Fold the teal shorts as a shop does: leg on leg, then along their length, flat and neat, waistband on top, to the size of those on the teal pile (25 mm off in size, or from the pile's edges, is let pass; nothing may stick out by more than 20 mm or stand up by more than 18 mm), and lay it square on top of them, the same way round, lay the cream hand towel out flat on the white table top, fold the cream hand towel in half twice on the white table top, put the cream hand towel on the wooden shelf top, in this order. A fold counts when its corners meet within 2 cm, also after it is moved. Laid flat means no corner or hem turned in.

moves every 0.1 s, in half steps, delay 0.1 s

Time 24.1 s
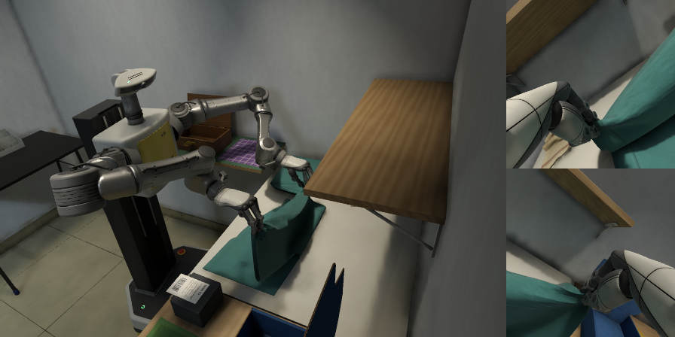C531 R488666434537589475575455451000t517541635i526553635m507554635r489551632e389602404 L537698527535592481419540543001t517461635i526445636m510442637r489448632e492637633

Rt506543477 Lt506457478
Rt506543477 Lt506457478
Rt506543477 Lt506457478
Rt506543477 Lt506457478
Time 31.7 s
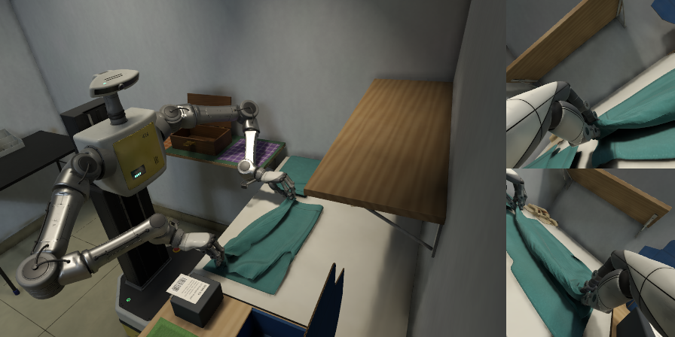C531 R450715454545589494588455488000t517541635i526553635m507554635r489551632e338669404 L520715536557576470433565535001t517460635i526445636m510442637r489448632e478656640

R502494501t506543477 L499506504t506457478
R504486501500502500500t506543477 L502500504502500504500t506457478
R508474499t506543477 L506494502504500505500t506457478
R512460497500504500500t506543477 L510478497502500504500t506457477
R513450492500506500500t506543477 L509472494504500505500t506457477
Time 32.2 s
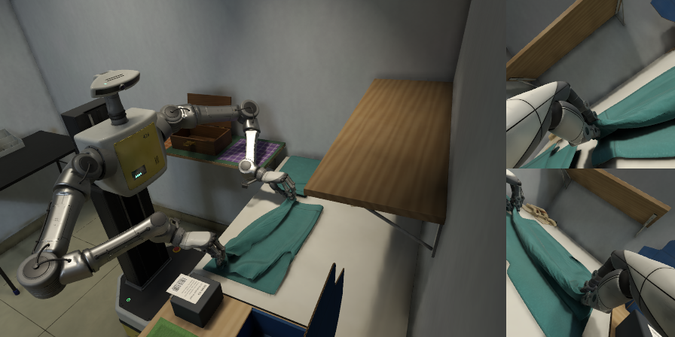C531 R451713453545589494588455487000t517541635i526553635m507554635r489551632e339668404 L521716536555578471431563536001t517460635i526445636m510442637r489448632e478655640

R517444490500508500500t506543477 L513468492504500508500t506457477
R524442488498508499500t506543477 L517468490504500508500t506457477
R527442487498508499500t506543477 L520468490503500507500t506457477
R527444487500508500500t506543477 L520472490504500505500t506457477
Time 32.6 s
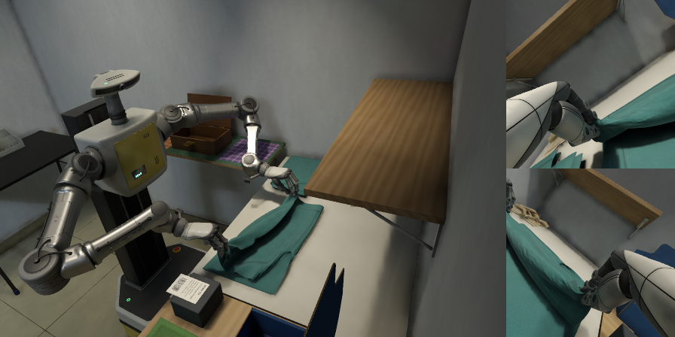C531 R456702451544589491587455482000t517541635i526553635m507554635r489551632e344662403 L524710534551581473428558538001t517460635i526445636m510442637r489448632e479650639

R528446485500508500500t506543477 L520472490504500505500t506457477e508470489
R531448485500508500500t506543477 L520474490504500505500t506457477
R532448483498508499500t506543477 L521474491504500505500t506457477
R533450482498508499500t506543477 L523476489502500504500t506457477
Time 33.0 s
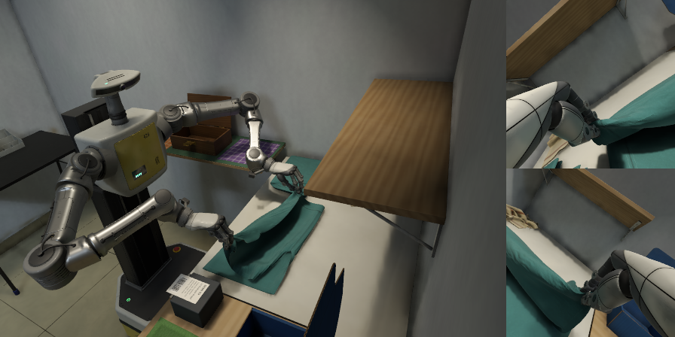C531 R462691448544589489586455477000t517541635i526553635m507554635r489551632e351657402 L528705532548584475426554539001t517460635i526445636m510442637r489448632e480644637

R536450481500508500500t506543477 L524474488502500504500t506457477
R540450479500506500500t506543477 L525476486502500504500t506457477
R541450478498506499500t506543477 L528476485502500504500t506457477
R542454476498508499500t506543477 L528480485t506457477i492525487
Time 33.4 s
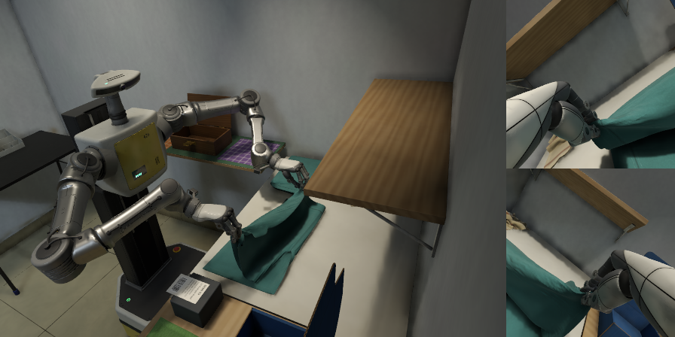C531 R470680443543589486585455472000t517541635i526553635m507554635r489551632e358652403 L534700529545586476424551540001t517460635i526445636m510442637r489448632e481640635

R545456476498508499500t506543477 L529480484500500503500t506457477e509484477
R548462475501506498500t506543477 L529484484t506457477
R548472475501506498500t506543477 L529484484503500502500t506457477
R548480475500508500500t506543477 L532488483503500502500t506457477
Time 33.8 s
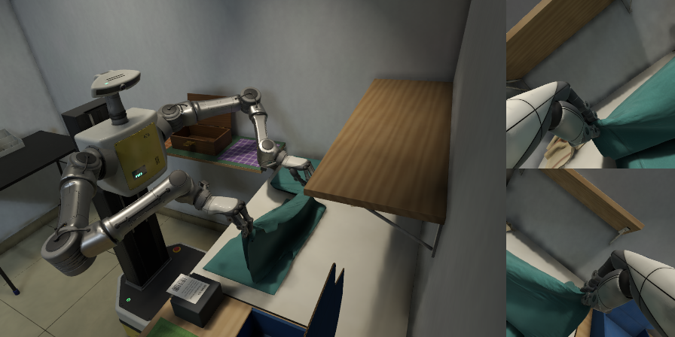C531 R481671438542589484583455468000t517541635i526553635m507554635r489551632e366648405 L541696526543587477423548541001t517460635i526445636m510442637r489448632e483637631

R549486473500508500500t506543477 L533492482502500504500t506457477
R551490473500508500500t506543477 L534496480t506457477
R553494471500508500500t506543477 L537494480500500503500t506457477
R550492472500508500500t506543477 L537494480502500504500t506457477e510494463
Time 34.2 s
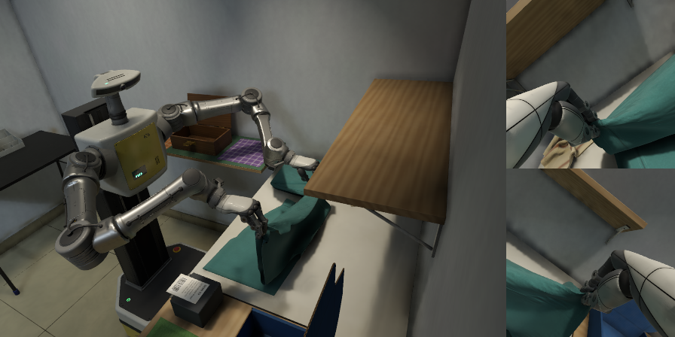C531 R492669432540590482582456463000t517541635i526553635m507554635r489551632e374646408 L548695522540589479421545542001t517460635i526445636m510442637r489448632e485636626

R546494474500506503500t506543477 L534496483t506457477e509494464
R540496479500506503500t506543477 L528496485502500501500t506457477
R529498484t506543477 L520496490t506457477
R517496490t506543477 L512494494502498501500t506457477
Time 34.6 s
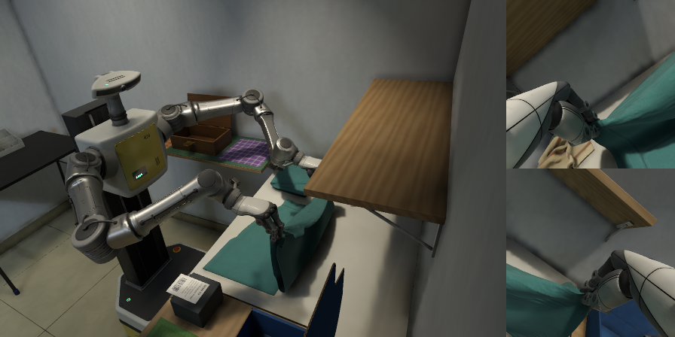C531 R502668426537591481581458458000t517541635i526553635m507554635r489551632e383645412 L556695518538590480420543542001t517460635i526445636m510442637r489448632e486635619

Rt506543477 L502496497t506457477
R498498499t506543477 L498496499500500500500t506457477
Rt506543477 Lt506457477
Rt506543477 Lt506457477
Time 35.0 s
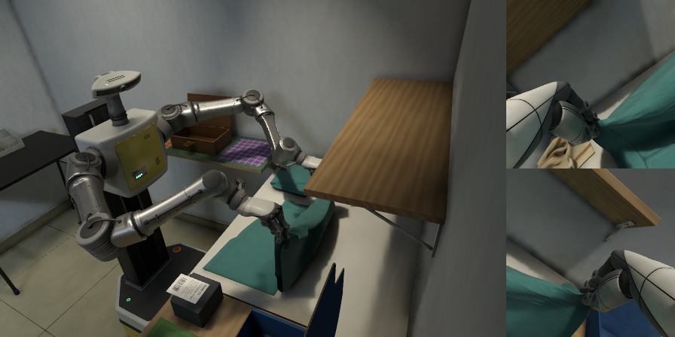C531 R505668425537591480580458458000t517541635i526553635m507554635r489551632e384645413 L557695516537591480420542542001t517461635i526445636m510442637r489448632e487635617

R497498500500502500500t506543477 Lt506457477
Rt506543477 Lt506457477
Rt506543477 Lt506457477
Rt506543477 Lt506457477
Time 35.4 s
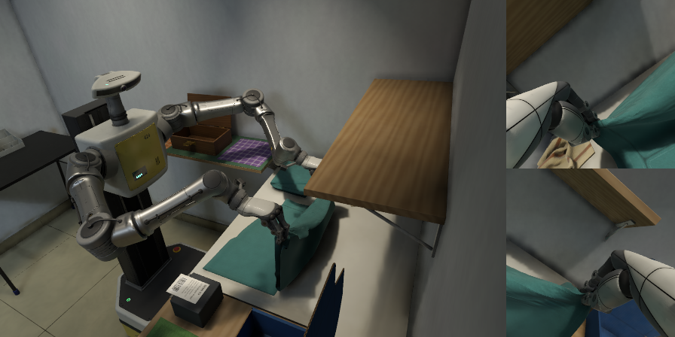C531 R505668425537591480580458457000t517541635i526553635m507554635r489551632e384645413 L558695517537591480420542542001t517461635i526445636m510442637r489448632e487635617

Rt506543477 Lt506457477
Rt506543477 Lt506457477
Rt506543477 Lt506457477
Rt506543477 Lt506457477
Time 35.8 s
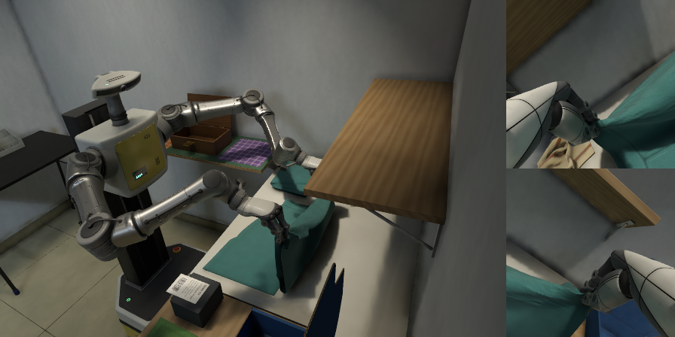C531 R505668425537591480580458458000t517541635i526553635m507554635r489551632e384645413 L557695517537591480420542542001t517461635i526445636m510442637r489448632e487635617

Rt506543477 Lt506457477
Rt506543477 Lt506457477
Rt506543477 Lt506457477
Rt506543477 Lt506457477
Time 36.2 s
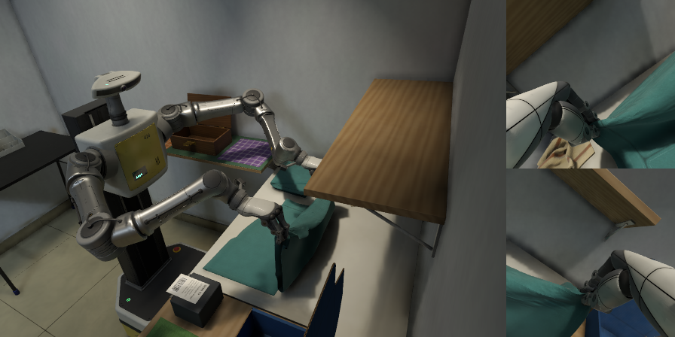C531 R505668425537591480580458458000t517541635i526553635m507554635r489551632e384645413 L557695517537591480420542542001t517461635i526445636m510442637r489448632e487635618

Rt506543477 Lt506457477
Rt506543477 Lt506457477
Rt506543477 Lt506457477
Rt506543477 Lt506457477
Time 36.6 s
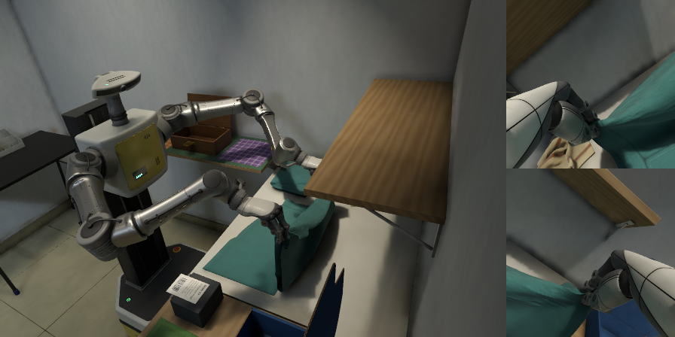C531 R505668425537591480580458458000t517541635i526553635m507554635r489551632e384645413 L558695517537591480420542542001t517461635i526445636m510442637r489448632e487635618

Rt506543477 Lt506457477
Rt506543477 Lt506457477
Rt506543477 Lt506457477
Rt506543477 Lt506457477
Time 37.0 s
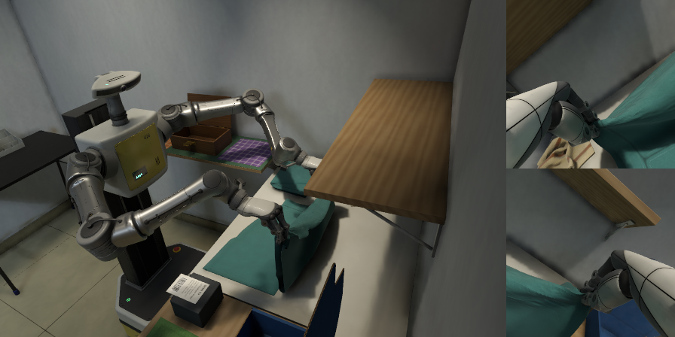C531 R505668425537591480580458458000t517541635i526553635m507554635r489551632e384645413 L557695517537591480420542542001t517461635i526445636m510442637r489448632e487635618

Rt506543477 Lt506457477
Rt506543477 Lt506457477
Rt506543477 Lt506457477
Rt506543477 Lt506457477
Rt506543477 Lt506457477
R497502500t506543477 Lt506457477
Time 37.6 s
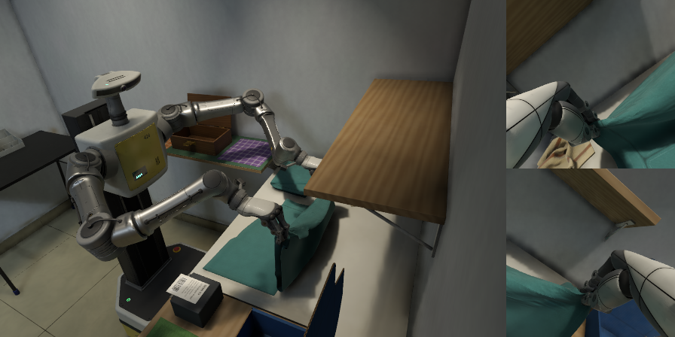C531 R505668425537591480580458458000t517541635i526553635m507554635r489551632e384645413 L557695517537591480420542542001t517461635i526445636m510442637r489448632e487635617

R497508500500498500500t506543477 L496500502t506457477
R497518500500496497500t506543477 L496504502500500497500t506457477
R494526501500494497500t506543477 L495506504t506457477
R488530503500494497500t506543477 L488508506498500496500t506457477
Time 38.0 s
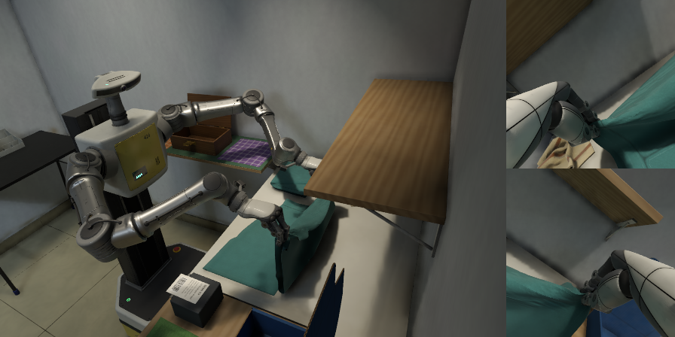C531 R505670425538590480580457459000t517541635i526553635m507554635r489551632e384647413 L557695517538590480420543542001t517461635i526445636m510442637r489448632e487636618

R480528508498494496500t506543477 L483510510498500496500t506457477
R472526512498494496500t506543477 L477514511496500495500t506457477
R467526515500494497500t506543477 L475512511496500495500t506457477
R466526517500492500500t506543477 L475514514496500495500t506457477
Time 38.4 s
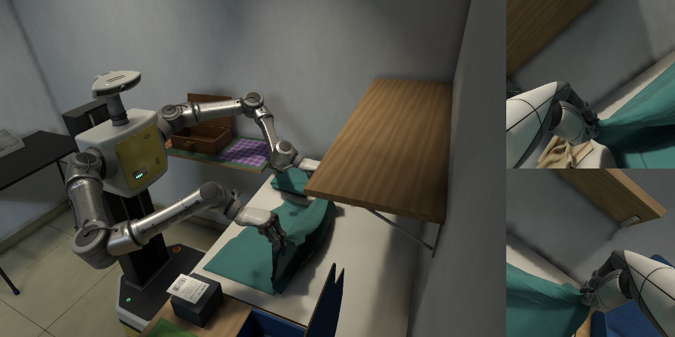C531 R502677426541589481581455463000t517541635i526553635m507554635r489551632e379651411 L555698518541589479421546541001t517460635i526445636m510442637r489448632e486639621

R467526515500492500500t506543477 L476512512498502496500t506457477
R467526515500494500500t506543477 L479512512498502496500t506457477
R467526515500494500500t506543477 L480510510498500496500t506457477e497514508
R468524517500494500500t506543477e476520495 L481510509498500496500t506457477e498512503
